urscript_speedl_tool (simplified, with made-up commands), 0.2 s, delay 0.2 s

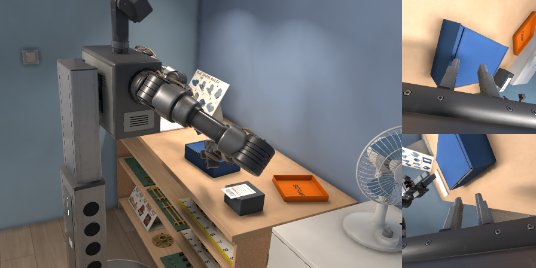R 70 701 1526, -12 55 82, 13 83 -54, 24. L 43 698 1833, 48 77 -42, 54 -63 -56, 35. Base. Camera 1629, 2 36 93, 100 -6 0

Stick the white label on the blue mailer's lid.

right: speedl(in_tool([0.012, 0.082, -0.166, 0.47, 0.48, 0.20]), a=5)
right: rq_move(199)
left: speedl(in_tool([0.021, 0.040, 0.027, 0.67, 0.08, 0.30]), a=5)
left: rq_move(174)
set_base([0.000, 0.000, 0.00])
